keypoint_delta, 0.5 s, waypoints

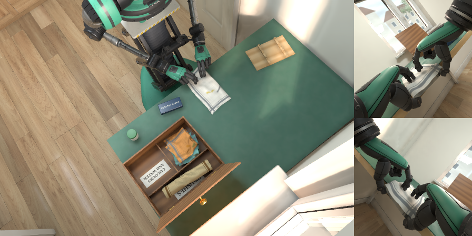R -98 1401 709, 52 81 -27, 73 -59 -36, 63, tips 15 8 124, 24 86 126, 6 86 125, -10 40 66, -21 39 60. L -35 1401 758, 10 82 -56, -12 57 81, 50, tips 15 -17 124, 23 -82 125, 6 -82 125, -10 -41 64, -21 -39 58. Base. Camera 2203, -11 93 34, 99 12 0

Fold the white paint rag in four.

R500493499505494500487515511t500509500i500494500m500493500r500500499 L499493499501494493497516519t500494499i500509499m500508500r500500500l500499500
